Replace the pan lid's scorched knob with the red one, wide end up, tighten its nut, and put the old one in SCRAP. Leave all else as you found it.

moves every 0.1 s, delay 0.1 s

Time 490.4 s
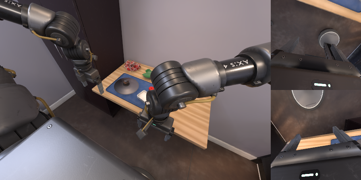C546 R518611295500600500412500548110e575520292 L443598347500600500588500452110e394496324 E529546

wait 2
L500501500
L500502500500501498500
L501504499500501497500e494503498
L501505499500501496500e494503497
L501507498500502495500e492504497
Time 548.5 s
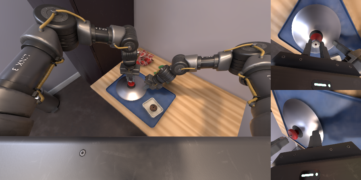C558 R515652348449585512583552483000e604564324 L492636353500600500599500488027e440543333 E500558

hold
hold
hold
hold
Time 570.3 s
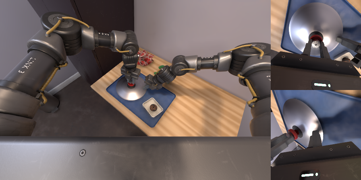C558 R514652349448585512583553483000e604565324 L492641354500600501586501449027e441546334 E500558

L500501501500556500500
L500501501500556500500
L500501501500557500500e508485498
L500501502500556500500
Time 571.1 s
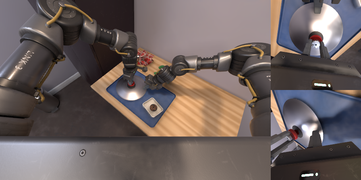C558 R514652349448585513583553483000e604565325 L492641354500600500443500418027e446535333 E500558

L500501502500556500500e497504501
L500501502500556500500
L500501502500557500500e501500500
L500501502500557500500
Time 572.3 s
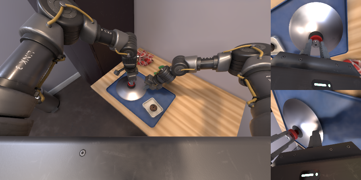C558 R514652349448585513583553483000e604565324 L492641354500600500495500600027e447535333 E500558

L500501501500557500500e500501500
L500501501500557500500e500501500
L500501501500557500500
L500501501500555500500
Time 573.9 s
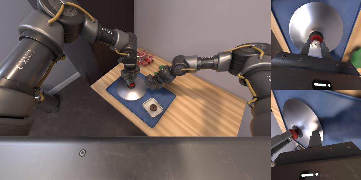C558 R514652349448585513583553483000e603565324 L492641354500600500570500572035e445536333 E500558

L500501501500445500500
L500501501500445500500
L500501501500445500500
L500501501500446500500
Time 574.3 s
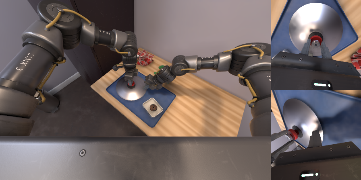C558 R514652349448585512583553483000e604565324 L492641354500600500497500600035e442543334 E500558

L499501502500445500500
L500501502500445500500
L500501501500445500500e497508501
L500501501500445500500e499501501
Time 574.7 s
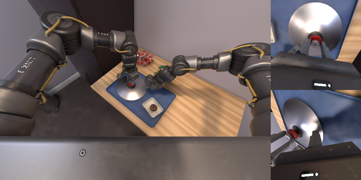C558 R514652349448585512583553483000e604565324 L492641354500600500426500567035e440548334 E500558

L500501501500445500500e500500500
L500501501500445500500e500500501
L500501501500445500500e501498500
L499501501500445500500e499500501
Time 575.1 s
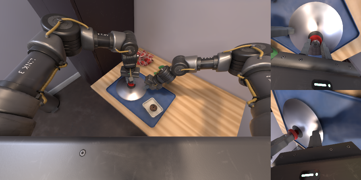C558 R514652349448585513583553483000e603565324 L492641354500600500400500493035e440548334 E500558

L499501501500445500500e499501501
L499501501500445500500e499502501
L500500502500445500500e502497500
L500501501499445500500
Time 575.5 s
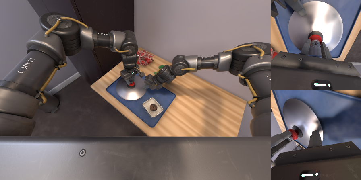C558 R514651349448585513583553483000e604564324 L492640354500600501436501423035e440547334 E500558

Re497504500 L500501501500445500500e501499500
Re497505500 L499502501500447500500e500499500
L500500502500456500500e502496500
L500501501500470499465e500496500
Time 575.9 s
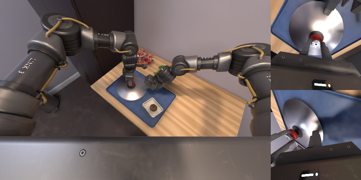C558 R514652349448585513583553483000e604565324 L492641354500600501508501400035e440548334 E500558

L500500502500494500500
L499501501499517500500
L500502501499537500500
L499501502500549500500
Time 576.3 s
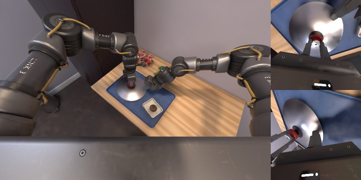C558 R514654349448585513583553483000e603566324 L492643354500600500508500400027e441547334 E500558

L499501502500554500500
L499501501500555500500e507485498
L499501501500555500500
L499501501500555500500
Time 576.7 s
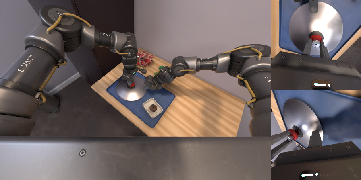C558 R514652349448584513583553483000e604565324 L492641354500600500428500431027e443539333 E500558

L499501501500555500500
L499501501500555500500
L499501501500555500500e503495499
L499501501500555500500e500500500
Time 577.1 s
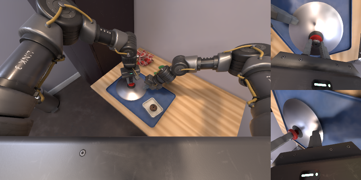C558 R514652349448584513583553483000e603565324 L492641354500600500400500494027e446535333 E500558

L498501501500554500500e500500500
L498501501500555500500e500500500
L498501501500555500500e500500500
L498501501500555500500e500500500
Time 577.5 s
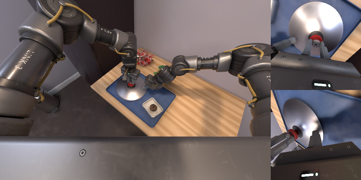C558 R514652349448584512583554483000e603565324 L492641354500600500426500568027e446535333 E500558

L498501501500555500500e499500500
L498501501500553500500e497503501
R500501501500500500500 L499501502500500500500e500500500
hold
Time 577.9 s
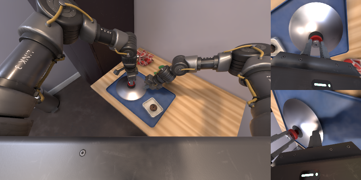C558 R514652349448585513583553483000e604565324 L492641354500600500487500599027e446536333 E500558

hold
R499501501
hold
hold
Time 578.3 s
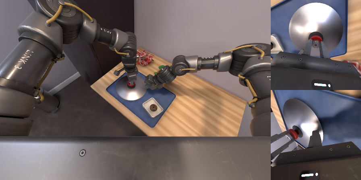C558 R514652349448585513583553483000e604565324 L492641354500600499469501595026e446535332 E500558

R499503501
R499507501
R499508501 L500501501500505500500
L501501501500516500500e500501500
L501501501500524500500
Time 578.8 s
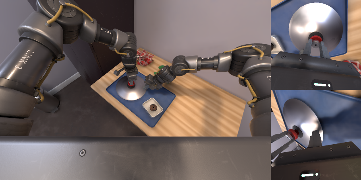C558 R514652349447584513582554483000e604565324 L492641354500600500478500598026e446535333 E500558

L501501501500524500520e500500500
L500501501500518500500
hold
hold
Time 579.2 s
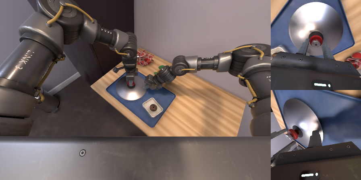C558 R514652349447584512582554483000e604565324 L492641354500600500502500600046e446535333 E500558

hold
R500502501 L500494501
R500491501500500499540 L500484501499500499534
R504474500499500497540 L499470500
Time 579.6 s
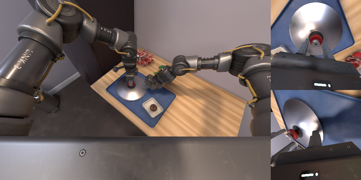C558 R515651348448585512583553483000e604564323 L492638353500600499502501600050e446533331 E500558

R510459497499500494540 L497457498500500500500
R519454494498500489540 L495451494
R526457492496500485540e494447504 L492450491e493479496
R530459493496500482540 L492458492e487467490
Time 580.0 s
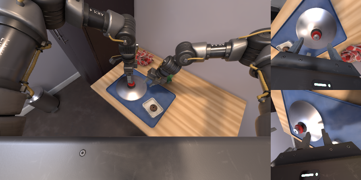C558 R521633347460591510589541481052e604547325 L490619352500600500502500600080e440520330 E500558

R531461494495500482528 L492469494
R527466494496500484500 L495482496
R521474494497500488500 L499493498
R513484497498500492500 L501499500
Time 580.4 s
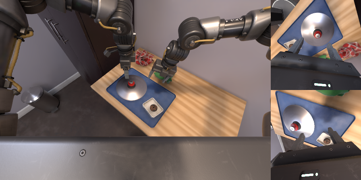C558 R533619344481598505596520480080e601529325 L488610350500600500502500600080e438511326 E500558

hold
R501499500
hold
hold
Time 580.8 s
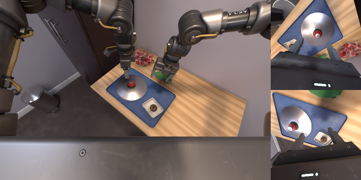C558 R534617344484599504596517480080e600527324 L488610350500600499502501600080e438511326 E500558

hold
hold
L500500499
hold
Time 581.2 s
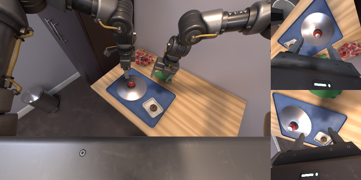C558 R534617344484599504596517480080e600527324 L488610350500600499502501600080e438512326 E500558

L500500499
hold
hold
hold
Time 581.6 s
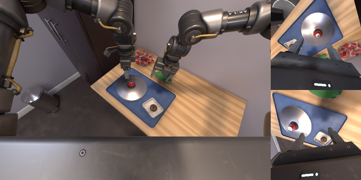C558 R534617344484599504596517480080e600527324 L488610350500600499502501600080e438511326 E500558

hold
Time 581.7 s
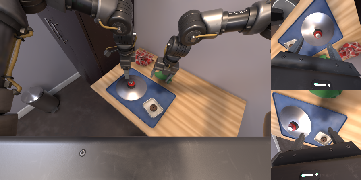C558 R534617344484599504596517480080e600527324 L488610350500600499502501600080e438511326 E500558

hold
hold
hold
hold
hold
hold
hold
R500500500
done
